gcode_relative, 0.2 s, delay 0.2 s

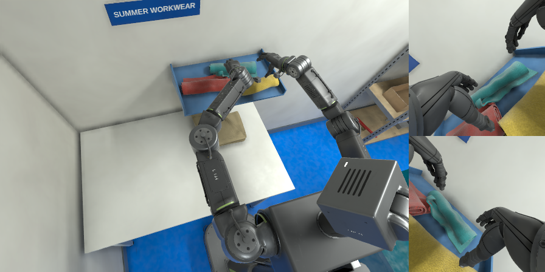R 741 -183 485, 32 15 -93, 92 17 35, 75, tips 13 -4 104, 18 83 105, 3 83 105, -10 83 102, -23 82 89. L 734 -29 486, 33 -10 -94, -93 12 -34, 75, tips 13 5 105, 18 -83 105, 3 -83 105, -11 -84 102, -23 -83 89. Base. Camera 93 334 1214, 44 -17 -88, -27 -96 6

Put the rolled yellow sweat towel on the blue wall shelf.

T1 G91 G1 X-1.0 Y0.4 Z0.7
T2 G91 G1 X-0.9 Y0.4 Z0.7
M100 (base) 31.6 39.4 -1.0
